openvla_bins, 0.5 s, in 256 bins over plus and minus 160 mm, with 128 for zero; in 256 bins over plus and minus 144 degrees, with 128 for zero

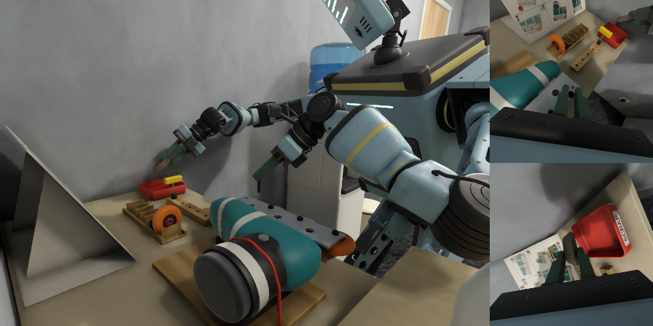R -265 -12 976, -74 67 -12, 57 70 42, 24. L 35 27 676, -67 64 38, 29 -25 93, 12. Base. Camera 357, 1 -97 -25

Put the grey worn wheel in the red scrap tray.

118 167 132 128 128 128 0 128 128 128 128 128 128 0 128 128 128
